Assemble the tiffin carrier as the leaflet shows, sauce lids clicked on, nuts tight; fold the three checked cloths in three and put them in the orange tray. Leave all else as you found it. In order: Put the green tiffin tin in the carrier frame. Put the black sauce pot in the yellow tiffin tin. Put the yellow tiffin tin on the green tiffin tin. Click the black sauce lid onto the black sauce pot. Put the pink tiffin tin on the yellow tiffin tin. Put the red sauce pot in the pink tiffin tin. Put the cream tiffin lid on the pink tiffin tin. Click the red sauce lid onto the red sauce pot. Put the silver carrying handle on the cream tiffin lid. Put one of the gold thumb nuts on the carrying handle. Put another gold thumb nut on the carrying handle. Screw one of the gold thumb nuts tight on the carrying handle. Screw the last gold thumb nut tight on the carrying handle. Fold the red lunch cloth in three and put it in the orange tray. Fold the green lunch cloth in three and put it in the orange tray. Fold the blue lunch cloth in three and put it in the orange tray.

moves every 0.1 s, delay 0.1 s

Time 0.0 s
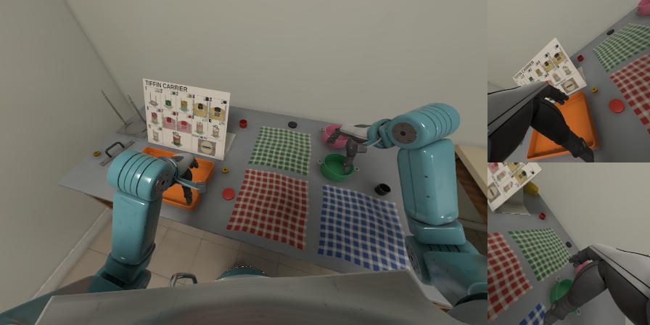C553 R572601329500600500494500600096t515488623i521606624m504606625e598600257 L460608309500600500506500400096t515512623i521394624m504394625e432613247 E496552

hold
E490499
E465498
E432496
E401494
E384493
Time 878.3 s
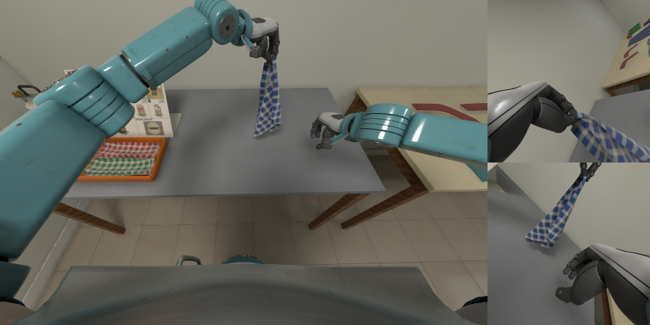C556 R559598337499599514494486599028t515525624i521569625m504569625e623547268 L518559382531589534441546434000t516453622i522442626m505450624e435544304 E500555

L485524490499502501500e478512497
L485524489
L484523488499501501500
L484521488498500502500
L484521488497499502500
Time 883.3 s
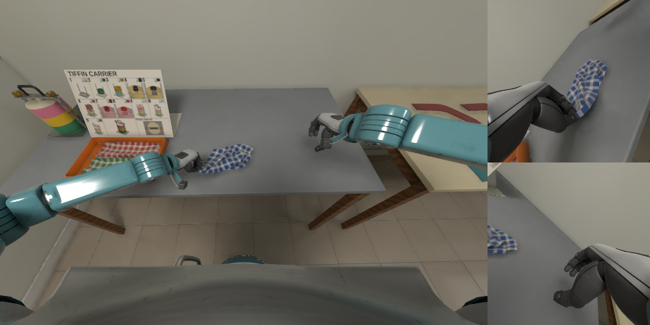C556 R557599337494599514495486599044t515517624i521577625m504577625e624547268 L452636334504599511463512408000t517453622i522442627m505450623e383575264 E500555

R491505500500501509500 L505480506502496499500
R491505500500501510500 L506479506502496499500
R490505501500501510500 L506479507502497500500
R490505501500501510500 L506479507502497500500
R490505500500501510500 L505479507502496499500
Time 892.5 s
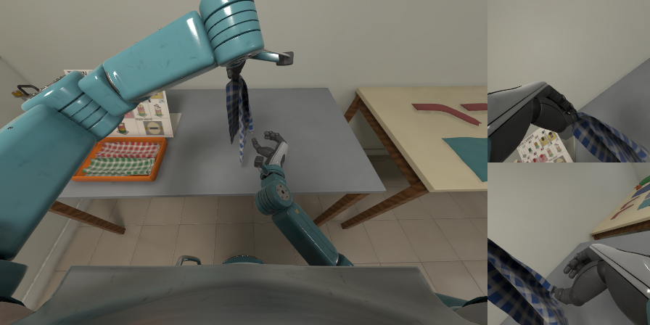C556 R514600340449521584586500552034t515522624i521571625m504572625e563613236 L493555353495593537515537408000t517453622i522442627m505452623e431544304 E500555

hold
hold
hold
hold
hold
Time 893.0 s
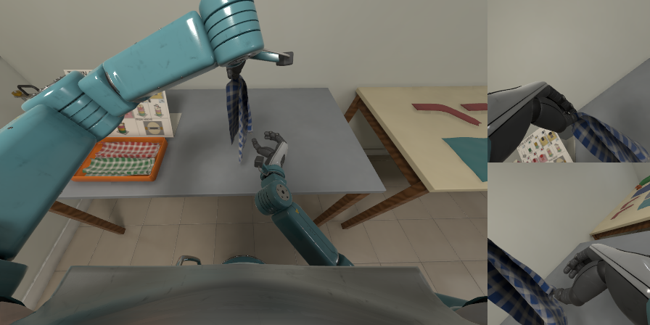C556 R514600340449521584586500552034t515522624i521571625m504572625e563613236 L493555353495593537515537408000t517453622i522442627m505452623e431544304 E500555

hold
hold
hold
hold
hold
hold
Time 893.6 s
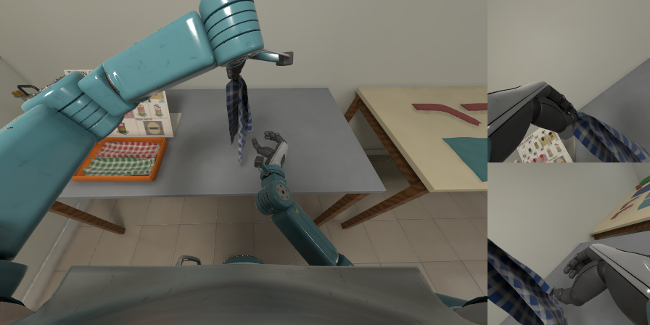C556 R514600340449521584586500552034t515522624i521571625m504572625e563613236 L493555353495593537515537408000t517453622i522442627m505452623e431544304 E500555

hold
R498501503
R496501507
R494502510
R493503512
R492503513
R491503513
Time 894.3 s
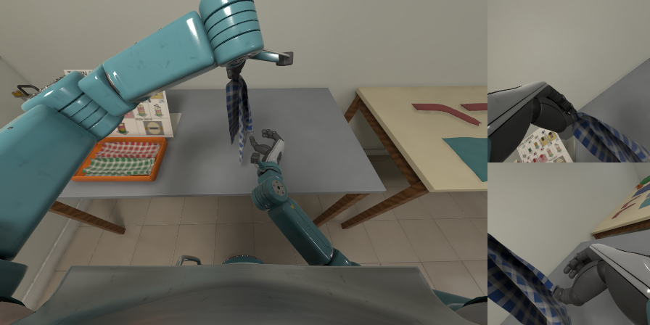C556 R512601344449521584586500552034t515522624i521571625m504572625e560613239 L493555353495593537515537408000t517453622i522442627m505452623e431544304 E500555

R492503513
R493503512
R494502511
R494502509
R495502508e498498509
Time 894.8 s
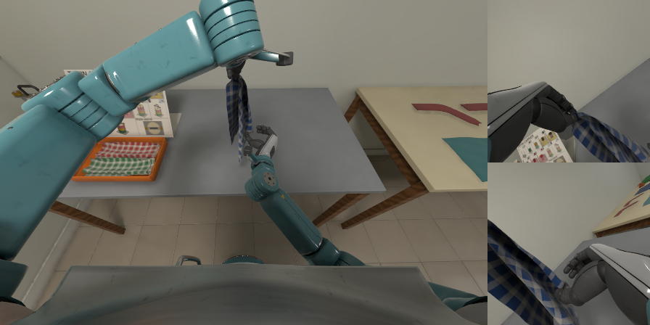C556 R508602351449521584586500552034t515522624i521571625m504572625e556612245 L493555353495593537515537408000t517453622i522442627m505452623e431544304 E500555

R496502507
R497502505
R497501504
hold
hold
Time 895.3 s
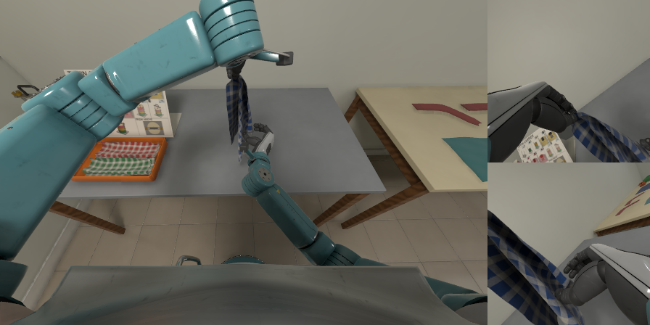C556 R506603354449521584586500552034t515522624i521571625m504572625e554611248 L493555353495593537515537408000t517453622i522442627m505452623e431544304 E500555

R500500500
hold
hold
hold
hold
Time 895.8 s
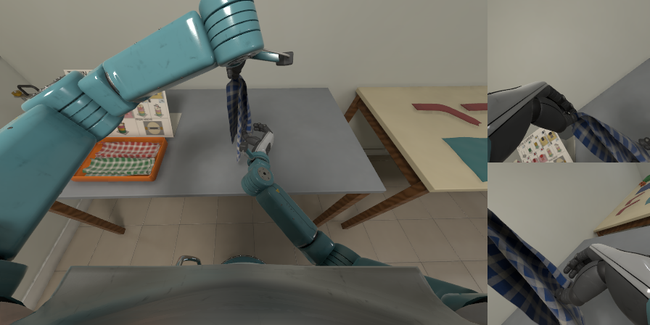C556 R506603354449521584586500552034t515522624i521571625m504572625e554611248 L493555353495593537515537408000t517453622i522442627m505452623e431544304 E500555

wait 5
Rt500501500i500501500m500499500
Rt500503500i500500501
R499500501t500508498i500496499m500497499
R499501502t500504500i500496500m500496500
Rt500506499i500496499m500498499
R499500501t501513497i500492498m500496499
R499500501t500501500i500497500m500496500
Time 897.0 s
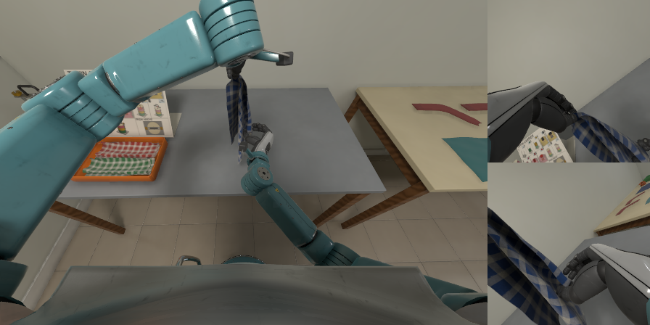C556 R505603355449521584586500552023t515529624i521567625m504568625e554610249 L493555353495593537515537408000t517453622i522442627m505452623e431544304 E500555

Rt499500501
Ri500500502m500497501
Rt500498501m500500501
Rt501511497i500493498m500496499
Rt502522492i499486495m500492497
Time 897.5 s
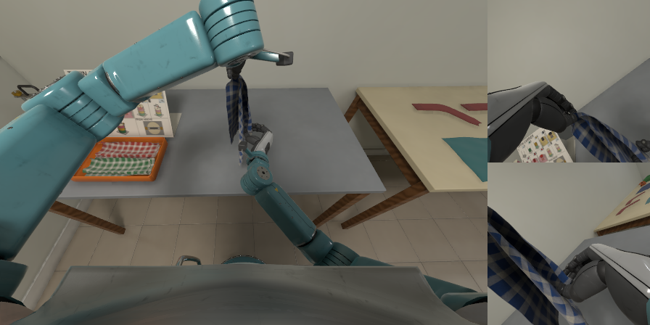C556 R505603355449521584586500552017t515531624i521563626m504564626e554610249 L493555353495593537515537408000t517453622i522442627m505452623e431544304 E500555

Rm500492497
Rt502517493i500489496m500493498
hold
Rt503516493i500488495m500496499
Rt502517492i499486494m500495498
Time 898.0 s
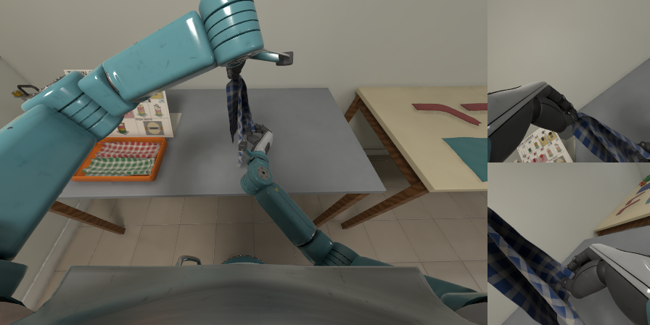C556 R505603355449521584586500552000t516546620i522556623m504555623e554610249 L493555353495593537515537408000t517453622i522442627m505452623e431544304 E500555

Rt502517492i498485494m501494498
Rt502517492
Ri498485494
Rt503518491i499484493m500494497
hold
